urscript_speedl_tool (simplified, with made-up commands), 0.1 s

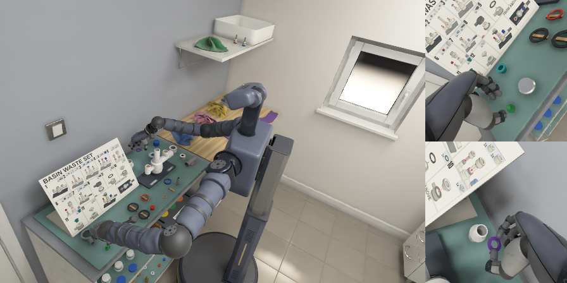R -297 983 1227, -1 100 0, -100 -1 -6, 14, tips 18 26 107, 18 65 108, 6 44 65, -10 41 58, -22 41 52. L -306 1045 676, 0 100 0, 61 0 -79, 27, tips 15 -26 124, 24 -67 125, 6 -68 125, -10 -40 66, -22 -39 59. Base. Camera 1131, 8 57 82, 99 -14 0

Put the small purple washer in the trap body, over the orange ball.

right: speedl(in_tool([0.225, -0.132, -0.027, 0.00, -0.01, -0.19]), a=5)
right: rq_move(230)
right: set_thumb([0.000, 0.000, 0.000])
right: set_index([0.000, 0.000, 0.000])
right: set_middle([0.000, 0.000, 0.000])
right: set_ring([0.000, 0.000, 0.000])
right: set_little([0.000, 0.000, 0.000])
left: speedl(in_tool([0.000, 0.000, 0.000, 0.00, 0.00, 0.00]), a=5)
left: rq_move(185)
left: set_thumb([0.000, 0.000, 0.000])
left: set_index([0.000, 0.000, 0.000])
left: set_middle([0.000, 0.000, 0.000])
left: set_ring([0.000, 0.000, 0.000])
left: set_little([0.000, 0.000, 0.000])
set_base([0.000, 0.000, 0.00])
